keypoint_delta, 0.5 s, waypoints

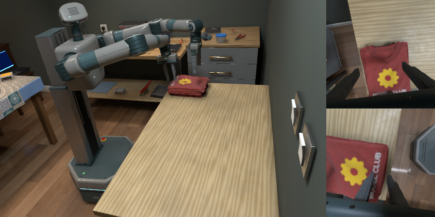R -14 692 1546, 12 99 -4, -94 12 30, 39. L 154 617 1515, 0 100 0, -31 0 -95, 126. Base. Camera 1572, -5 51 86, 99 10 0

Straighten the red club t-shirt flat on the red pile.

R499521500 L500500500 B500500500
